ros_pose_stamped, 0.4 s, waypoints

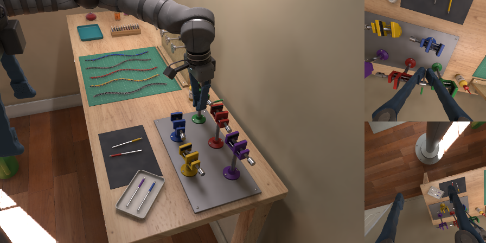R 327 -94 364, 0 0 -100, -14 99 0, 124. L 684 222 128, 10 4 -99, -32 95 0, 4. Camera 540 -472 677, 10 74 -66, 99 -10 4
right_pose: {position: {x: 0.3269, y: -0.0939, z: 0.3644}, orientation: {x: 0.069, y: -0.998, z: -0.001, w: 0.000}}
right_gripper: {position: 0.1240}
left_pose: {position: {x: 0.6842, y: 0.2216, z: 0.1283}, orientation: {x: -0.162, y: 0.985, z: 0.010, w: 0.054}}
left_gripper: {position: 0.0045}

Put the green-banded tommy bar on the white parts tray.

left_pose: {position: {x: 0.6067, y: 0.1951, z: 0.1350}, orientation: {x: -0.169, y: 0.984, z: 0.008, w: 0.055}}
left_gripper: {position: 0.0000}
